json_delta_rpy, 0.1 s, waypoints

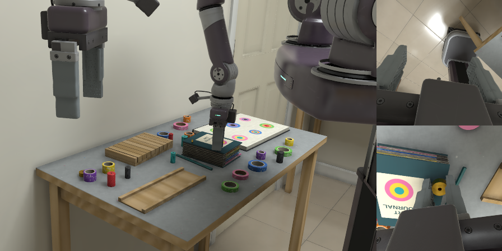R 261 -294 66, 0 0 -100, 16 99 0, 21. L 466 339 361, 0 0 -100, 0 -100 0, 94. Base. Camera 284 873 515, 6 -95 -32, -99 -8 6

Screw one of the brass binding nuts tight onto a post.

{"right": {"position": {"x": 0.2, "y": -0.2, "z": 0.3}, "grip": 0.36}, "left": {"position": {"x": -0.3, "y": 0.5, "z": -0.1}, "rotation": {"roll": 0.0, "pitch": -0.1, "yaw": 0.0}}, "base": {"forward": 0.3, "left": -0.1, "turn_left": 0.0}}
